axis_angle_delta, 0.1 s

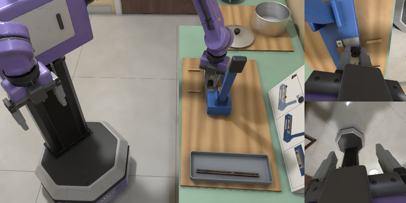R 395 -154 371, 0 0 -100, 0 -100 0, 94. L 464 435 89, 0 0 -100, -92 -40 0, 22. Base. Camera 916 -249 957, -48 41 -78, 67 74 -3

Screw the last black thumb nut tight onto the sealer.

right position: 0.0 0.0 0.0; rotation: -0.76 -0.62 -0.20 0.1
left position: -0.1 0.1 -0.1; rotation: 0.00 0.00 -1.00 40.0; gripper: 0.0
base: 0.0 0.0 0.0
